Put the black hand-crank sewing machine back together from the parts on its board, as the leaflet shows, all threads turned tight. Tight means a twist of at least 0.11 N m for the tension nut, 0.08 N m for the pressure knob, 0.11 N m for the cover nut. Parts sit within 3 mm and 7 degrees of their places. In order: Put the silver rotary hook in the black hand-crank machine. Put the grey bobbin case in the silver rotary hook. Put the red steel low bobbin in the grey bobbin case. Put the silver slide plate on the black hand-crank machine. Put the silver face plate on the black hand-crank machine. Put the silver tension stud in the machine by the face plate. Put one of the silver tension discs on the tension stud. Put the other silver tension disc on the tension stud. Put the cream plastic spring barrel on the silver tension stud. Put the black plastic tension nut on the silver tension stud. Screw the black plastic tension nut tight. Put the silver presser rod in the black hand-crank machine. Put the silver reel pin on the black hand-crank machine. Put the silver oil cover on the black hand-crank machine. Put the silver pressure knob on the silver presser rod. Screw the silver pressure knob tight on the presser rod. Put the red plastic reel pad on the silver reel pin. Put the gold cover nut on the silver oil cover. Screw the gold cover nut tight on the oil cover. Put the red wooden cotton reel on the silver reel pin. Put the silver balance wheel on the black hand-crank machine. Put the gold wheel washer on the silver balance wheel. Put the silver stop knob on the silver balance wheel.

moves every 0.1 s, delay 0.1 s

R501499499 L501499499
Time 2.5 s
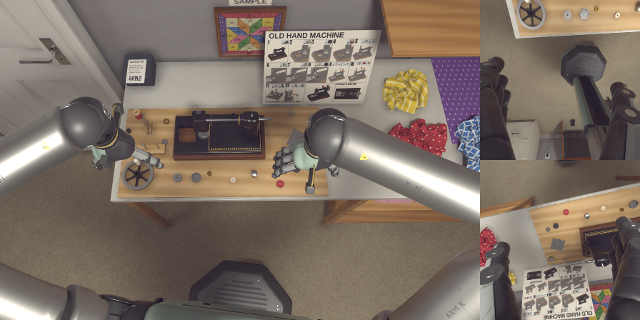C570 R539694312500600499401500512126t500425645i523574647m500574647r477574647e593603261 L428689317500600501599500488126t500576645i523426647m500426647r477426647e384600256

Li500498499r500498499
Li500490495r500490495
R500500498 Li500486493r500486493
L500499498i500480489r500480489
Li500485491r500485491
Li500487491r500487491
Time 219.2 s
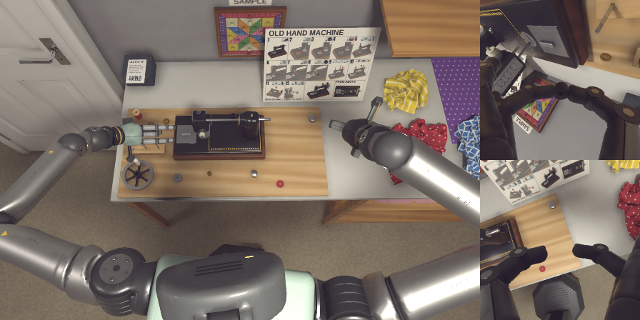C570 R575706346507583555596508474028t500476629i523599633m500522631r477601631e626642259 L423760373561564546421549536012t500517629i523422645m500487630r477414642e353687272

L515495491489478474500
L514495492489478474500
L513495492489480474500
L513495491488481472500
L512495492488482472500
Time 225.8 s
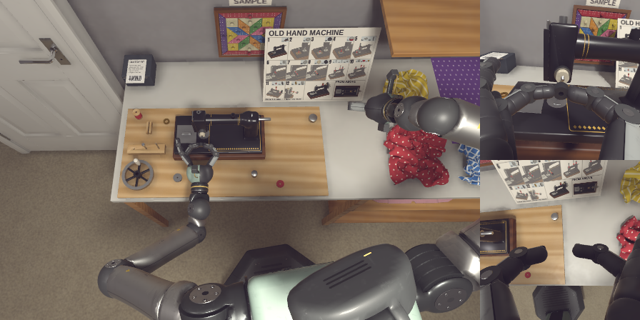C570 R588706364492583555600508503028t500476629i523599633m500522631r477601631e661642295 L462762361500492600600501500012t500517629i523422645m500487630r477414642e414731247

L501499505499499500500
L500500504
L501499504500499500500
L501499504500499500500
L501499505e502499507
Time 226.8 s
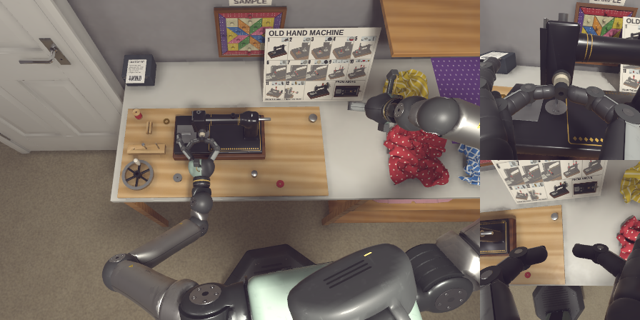C570 R588706364492583555600508503028t500476629i523599633m500522631r477601631e661642295 L463763366498493600600501502012t500517629i523422645m500487630r477414642e416732250

L500499501
L500499501
L500499501
L500498501
L500499501
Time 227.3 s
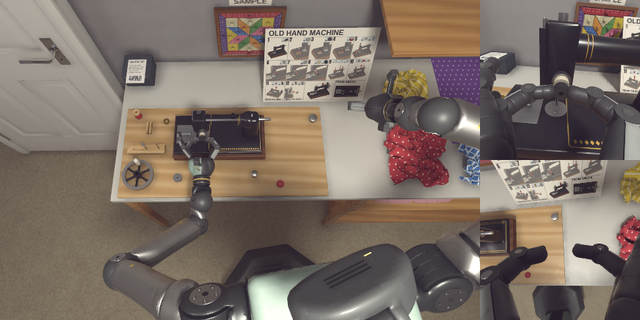C570 R588706364492583555600508503028t500476629i523599633m500522631r477601631e661642295 L463762367498493600600501502012t500517629i523422645m500487630r477414642e417732251

L500499502
L500499502
hold
L500499501
hold
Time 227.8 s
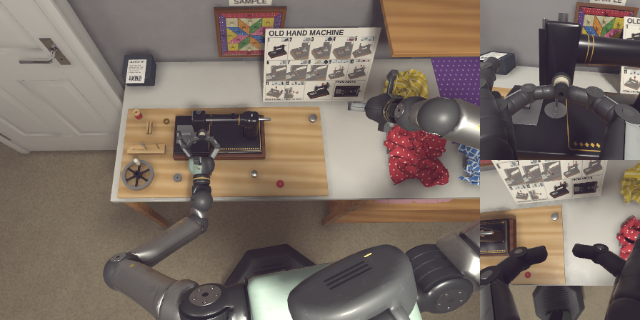C570 R588706364492583555600508503028t500476629i523599633m500522631r477601631e661642295 L463762368498493600600500502012t500517628i523422645m500487630r477414642e417732251

L500499499
hold
hold
hold
hold
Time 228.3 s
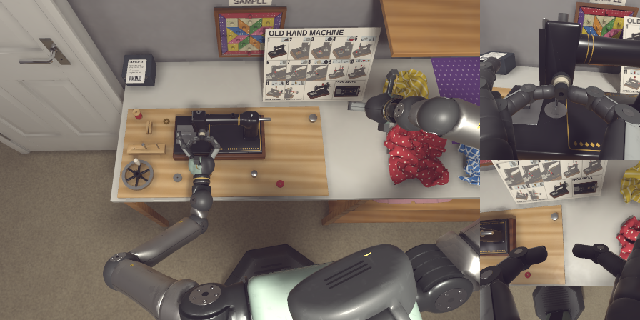C570 R588706364492583555600508503028t500476629i523599633m500522631r477601631e661642295 L463762368498493600600501502012t500517628i523422645m500487630r477414642e417732251

hold
hold
L501499500500499511500t500495498m500508496
L501499500499498524500m500509495
L501499500498498536500t500494497m500510495
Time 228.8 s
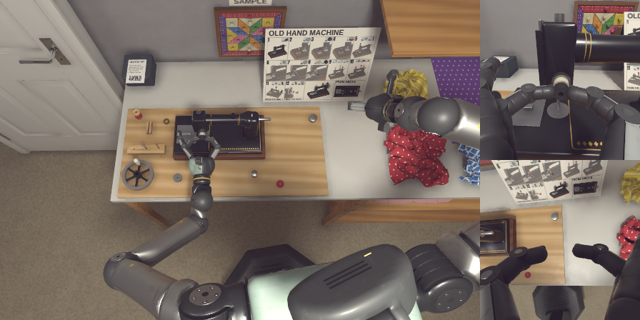C570 R588706364492583555600508503028t500476629i523599633m500522631r477601631e661642295 L463762368497493600599512504012t500517628i523422645m500487630r477414642e417732251

L501499500498498546500e498494508
L501498500498497550500
L501499500498497550500
L502499499498497550500e500494509
L502499499498498551500
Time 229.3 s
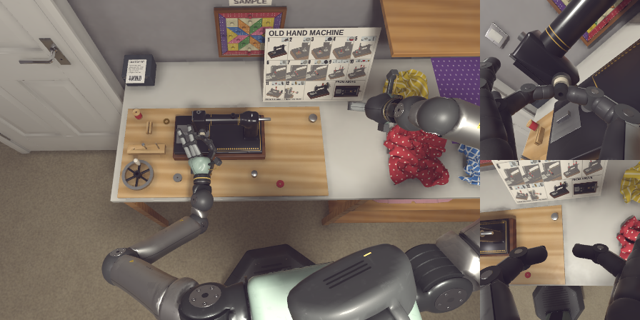C570 R588706364492583555600508503028t500476629i523599633m500522631r477601631e661642295 L463762368497494600556582507011t500516628i523422645m500487630r477414642e416730254

L502499500498498551500
L501500500498497550500e500496509
L502500500498497550500
L502500500498497550500
L502500499498497551500e501496509
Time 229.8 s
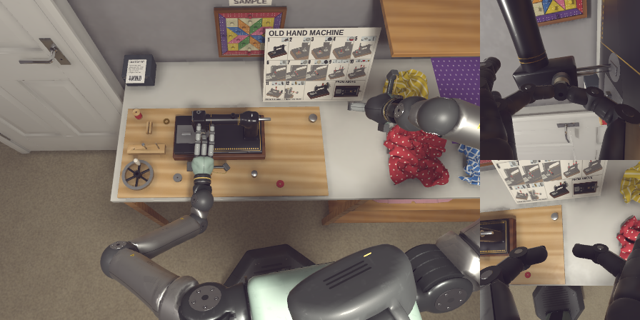C570 R588706364492583555600508503028t500476629i523599633m500522631r477601631e661642295 L464762368497493600465594505011t500516628i523422645m500487630r477414642e416727258

L502500499498497550500
L502501500498497551500
L501501500498497550500e502496509
L501501499498497549500
L501501500498497550500e502500502
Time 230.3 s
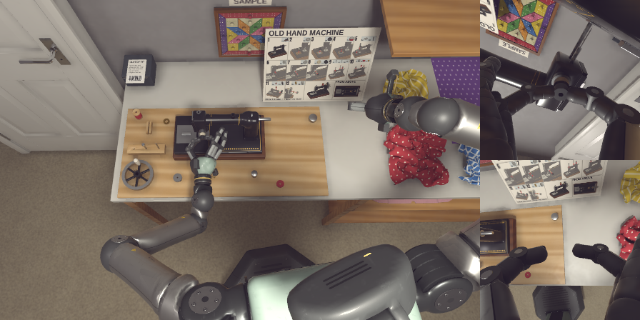C570 R588706364492583555600508503028t500476629i523599633m500522631r477601631e661642295 L464762368497493600404527499011t500516628i523422645m500487630r477414642e416725262

L501501500498497551500
L500501499498497548500
L500501499499498529500
L500501500499499511500
hold
